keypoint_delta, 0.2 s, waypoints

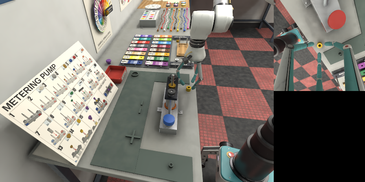R 220 511 609, 0 100 0, -30 0 95, 45, tips 0 -29 200, 25 14 199, -25 14 199. Base. Camera 550, -5 66 75, 100 7 0

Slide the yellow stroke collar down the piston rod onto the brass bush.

R499524501497500510503500490t500507500i496498500m504498500 B500500500
